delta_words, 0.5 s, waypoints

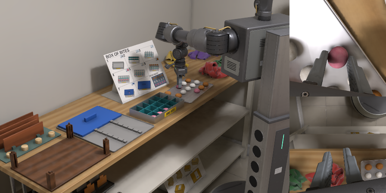R 679 674 2373, -1 100 0, -42 0 -91, 20. L 209 962 2348, 0 100 0, -13 0 99, 33. Camera 991, 0 41 91, 100 1 0

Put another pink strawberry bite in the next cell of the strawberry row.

R right 0 L left 3 up 39 near 13 close 3
